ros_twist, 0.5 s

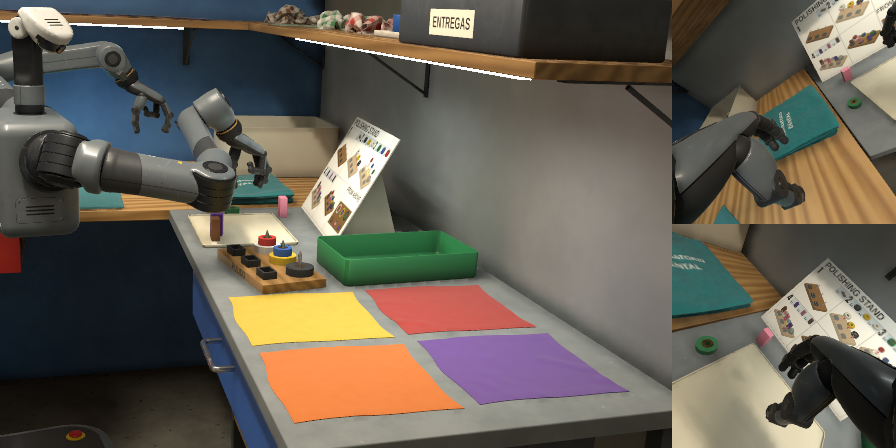R 568 30 119, -1 0 -100, 99 14 -1, 50, tips 17 13 124, 27 80 124, 6 80 125, -13 40 67. L 420 398 208, 1 0 -100, -100 -5 -1, 65, tips 17 -6 124, 27 -87 124, 6 -88 124, -13 -40 67. Base. Camera -193 -1966 549, 44 86 -24, 89 -44 5

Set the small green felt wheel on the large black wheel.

right_twist: {linear: {x: 0.026, y: 0.195, z: -0.001}, angular: {x: -0.01, y: 0.00, z: -0.19}}
right_gripper: {position: 0.050}
right_thumb: {thumb_x: 0.000, thumb_y: 0.000, thumb_z: 0.000}
right_index: {index_x: 0.000, index_y: 0.000, index_z: 0.000}
right_middle: {middle_x: 0.000, middle_y: 0.000, middle_z: 0.000}
right_ring: {ring_x: 0.000, ring_y: 0.000, ring_z: 0.000}
left_twist: {linear: {x: 0.000, y: 0.000, z: 0.000}, angular: {x: 0.00, y: 0.00, z: 0.00}}
left_gripper: {position: 0.064}
left_thumb: {thumb_x: 0.000, thumb_y: 0.000, thumb_z: 0.000}
left_index: {index_x: 0.000, index_y: 0.000, index_z: 0.000}
left_middle: {middle_x: 0.000, middle_y: 0.000, middle_z: 0.000}
left_ring: {ring_x: 0.000, ring_y: 0.000, ring_z: 0.000}
cmd_vel: {linear: {x: 0.000, y: 0.000}, angular: {z: 0.000}}
